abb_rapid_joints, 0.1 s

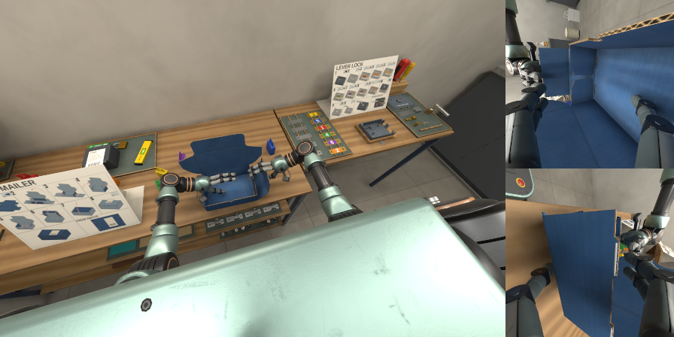R joints 7 14 80 72 -89 -93, 458 -135 100, 3 85 -53, 2 53 85, 102, tips 0 -60 146, 12 58 147, -12 58 147. L joints 12 -3 68 62 -86 -99, 464 6 79, -3 -90 -44, 1 44 -90, 124, tips 0 71 146, 12 -71 147, -12 -71 147. Torso joints 825. Base. Camera 116 -18 771, 50 -13 -86, -26 -97 0
T_ROB_R: MoveAbsJ [7.2,13.7,79.7,71.6,-89.1,-92.7], vmax, fine, tool0;
T_ROB_R: g_MoveTo 101.6;
T_ROB_R: Set_thumb [0.0,-60.3,145.8];
T_ROB_R: Set_index [11.5,58.3,146.7];
T_ROB_R: Set_middle [-11.5,58.4,146.6];
T_ROB_L: MoveAbsJ [11.8,-2.6,68.1,61.6,-86.2,-99.5], vmax, fine, tool0;
T_ROB_L: g_MoveTo 124.1;
T_ROB_L: Set_thumb [0.0,70.6,145.9];
T_ROB_L: Set_index [11.5,-70.6,146.8];
T_ROB_L: Set_middle [-11.5,-70.6,146.6];
Set_torso [824.8];
Set_base [0.0,0.0,0.0];

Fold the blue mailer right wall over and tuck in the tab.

T_ROB_R: MoveAbsJ [7.8,13.8,76.5,81.0,-89.3,-95.6], vmax, fine, tool0;
T_ROB_R: g_MoveTo 106.2;
T_ROB_R: Set_thumb [0.0,-62.4,145.9];
T_ROB_R: Set_index [11.5,60.9,146.7];
T_ROB_R: Set_middle [-11.5,61.0,146.6];
T_ROB_L: MoveAbsJ [12.2,-2.3,66.2,62.1,-85.6,-100.8], vmax, fine, tool0;
T_ROB_L: g_MoveTo 126.1;
T_ROB_L: Set_thumb [0.0,91.6,135.9];
T_ROB_L: Set_index [11.5,-70.5,146.9];
T_ROB_L: Set_middle [-11.5,-70.2,146.7];
Set_base [0.0,0.2,0.0];
